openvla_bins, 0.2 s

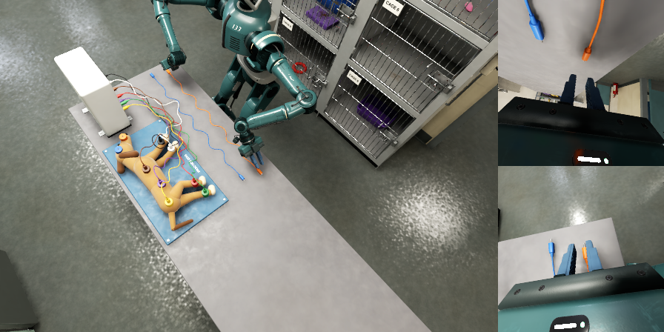R -458 -568 1601, -51 -17 84, 76 -56 34, 20. L 48 -9 1351, 40 82 42, 76 -55 35, 20. Base. Camera 1266, 7 -46 -89

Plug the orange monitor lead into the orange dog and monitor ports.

128 128 129 128 129 130 46 129 128 128 128 131 128 46 128 128 128
